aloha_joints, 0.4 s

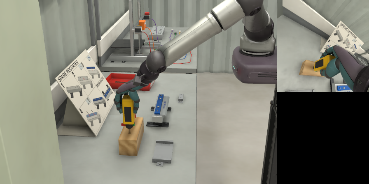R joints -72 64 -48 84 12 27 59, 566 325 176, 3 -3 -100, 95 -30 3, 36, tips 3 20 123, 22 69 125, 5 75 126, -13 78 122, -27 68 110. Torso joints 865. Base. Camera 330 1484 752, 15 -91 -39, -99 -15 -3
[-1.250, 1.110, -0.829, 1.466, 0.202, 0.467, 1.030, 0.38, 0.003, 0.020, 0.123, 0.022, 0.069, 0.125, 0.005, 0.075, 0.126, -0.013, 0.078, 0.122, -0.027, 0.068, 0.110, 0.865, 0.000, 0.000, 0.000]

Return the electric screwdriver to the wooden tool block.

[-1.248, 1.117, -0.828, 1.462, 0.202, 0.466, 1.032, 0.40, 0.003, 0.018, 0.123, 0.022, 0.071, 0.125, 0.006, 0.077, 0.126, -0.013, 0.080, 0.122, -0.027, 0.070, 0.110, 0.865, 0.000, 0.000, 0.000]
